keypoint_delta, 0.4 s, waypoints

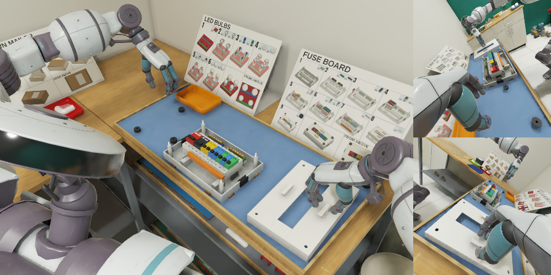R 275 743 578, 0 100 0, -73 0 68, 27, tips 21 34 153, 33 81 155, 9 82 154. L -203 653 1060, 1 100 0, -86 0 52, 56, tips 21 -19 153, 34 -96 154, 9 -96 154. Camera 824, -4 65 76, 100 6 0

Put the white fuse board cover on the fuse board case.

R500518499492499508507499494t500505500i500494500m500495500 L501500500495499503502499496t500500500i500500500m500500500
